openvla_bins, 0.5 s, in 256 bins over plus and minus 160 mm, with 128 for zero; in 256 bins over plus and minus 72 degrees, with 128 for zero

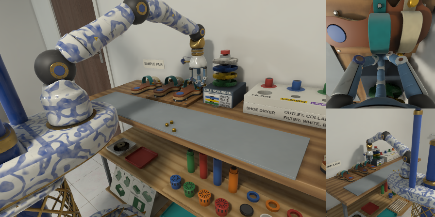R 183 -124 991, 11 91 40, 94 -22 25, 0, tips 0 -2 142, 6 5 146, -5 5 146. Base. Camera 370, -10 -91 -40

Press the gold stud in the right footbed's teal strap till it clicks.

128 108 121 128 128 128 0 128 101 152 161 148 170 95 147 169 128 128 128
